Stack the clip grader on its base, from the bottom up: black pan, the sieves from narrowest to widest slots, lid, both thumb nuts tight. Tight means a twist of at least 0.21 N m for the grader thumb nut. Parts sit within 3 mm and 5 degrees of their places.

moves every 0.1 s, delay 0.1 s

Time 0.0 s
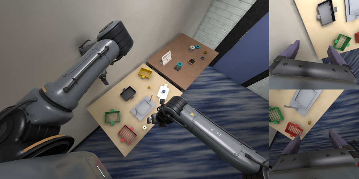C563 R534674282495600504600504508094e582580227 L445677363509600502524500403094e484561327 E546563

hold
L502494498500500499500
L505486495500501498500
L511478490500502495500
L518474484501503490500
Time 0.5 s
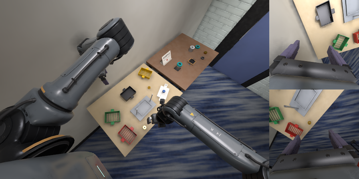C563 R534674282495600504600504508094e582580227 L446672362511599502523500403094e485559326 E546563

L525474478501504488500
L529478473501504487500
L533482471501504486500e500480494
L535486469501504486500e501483494
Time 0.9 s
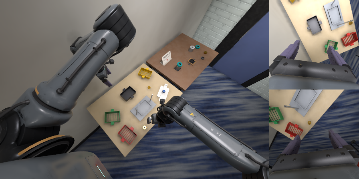C563 R534675282495600504600504508094e582580227 L458662351530595503517498401094e486549323 E546563

L535489469502504487500e500487495
L534491468502504487500e492483499
L532492470502504487500e487481503
L529493474502503489500e490490503
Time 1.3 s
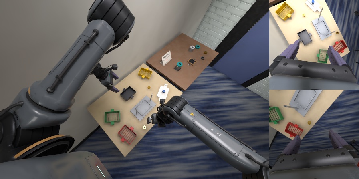C563 R534674281496600504600504508094e582580227 L471657339546589504511499401094e485541321 E546563

L523495479501503491500
L516496484501502494500e495497502
L509498491500501497500e493494502
L504499497
